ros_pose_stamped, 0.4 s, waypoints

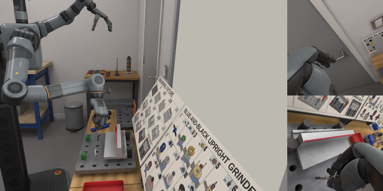R 356 -477 934, -26 10 -96, 21 -96 -16, 5, tips 17 35 124, 24 56 124, 6 57 124, -14 43 56. L 512 33 1384, 0 0 -100, -100 0 0, 96, tips 17 13 122, 29 -106 123, 6 -107 125, -18 -107 121. Base. Camera 159 -1385 1412, 41 85 -32, 91 -42 4
right_pose: {position: {x: 0.3562, y: -0.4772, z: 0.9336}, orientation: {x: -0.983, y: -0.117, z: 0.124, w: 0.068}}
right_gripper: {position: 0.0049}
right_thumb: {thumb_x: 0.0168, thumb_y: 0.0349, thumb_z: 0.1240}
right_index: {index_x: 0.0243, index_y: 0.0557, index_z: 0.1241}
right_middle: {middle_x: 0.0056, middle_y: 0.0568, middle_z: 0.1242}
right_ring: {ring_x: -0.0136, ring_y: 0.0428, ring_z: 0.0565}
left_pose: {position: {x: 0.5117, y: 0.0328, z: 1.3842}, orientation: {x: 0.707, y: -0.707, z: 0.000, w: 0.000}}
left_gripper: {position: 0.0960}
left_thumb: {thumb_x: 0.0169, thumb_y: 0.0127, thumb_z: 0.1219}
left_index: {index_x: 0.0291, index_y: -0.1060, index_z: 0.1235}
left_middle: {middle_x: 0.0056, middle_y: -0.1069, middle_z: 0.1246}
left_ring: {ring_x: -0.0180, ring_y: -0.1070, ring_z: 0.1210}
base: {forward: 0.0000, left: 0.0000, turn_left: 0.000}

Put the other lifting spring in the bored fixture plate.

right_pose: {position: {x: 0.3558, y: -0.4749, z: 0.9238}, orientation: {x: -0.983, y: -0.117, z: 0.124, w: 0.068}}
right_gripper: {position: 0.0000}
right_thumb: {thumb_x: 0.0167, thumb_y: 0.0461, thumb_z: 0.1208}
right_index: {index_x: 0.0244, index_y: 0.0516, index_z: 0.1227}
right_middle: {middle_x: 0.0056, middle_y: 0.0504, middle_z: 0.1216}
right_ring: {ring_x: -0.0134, ring_y: 0.0428, ring_z: 0.0564}
left_pose: {position: {x: 0.5118, y: 0.0328, z: 1.3841}, orientation: {x: 0.707, y: -0.707, z: 0.001, w: -0.001}}
